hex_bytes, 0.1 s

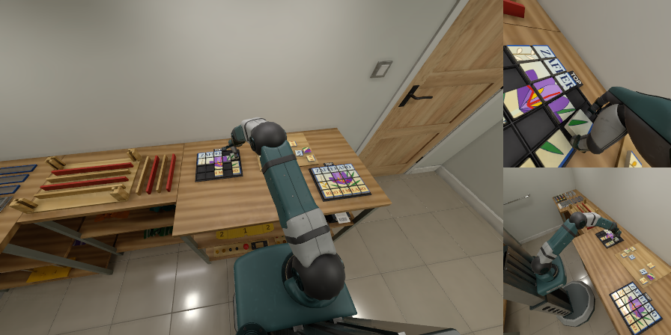R -100 748 704, 6 99 -11, -37 12 92, 25, tips 16 19 124, 15 73 125, 6 45 63. Base. Head -8 51. Camera 796, 0 78 63, 100 0 0

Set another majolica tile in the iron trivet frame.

7F080482680584F86AE51800800800800800800800800800800800800800800
